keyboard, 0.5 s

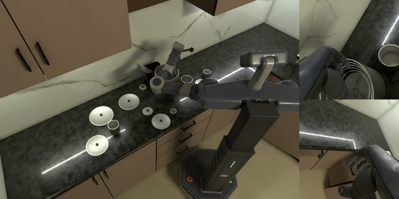R 959 980 1052, 0 100 -1, 7 1 100, 48, tips 15 15 124, 21 79 125, 4 79 125, -13 80 122, -27 81 109. L 186 1019 1199, 2 99 -16, 7 -16 -98, 31, tips 15 -14 124, 15 -78 125, 6 -43 74, -10 -40 66, -21 -39 60. Base. Camera 1321, -1 77 64, 100 2 0

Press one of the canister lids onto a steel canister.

L> d96 f57 w29 i3 e8 x25 thumb 1 -16 -3 index 2 21 -4 middle 0 0 -3 ring 0 0 -3 little 0 0 -2
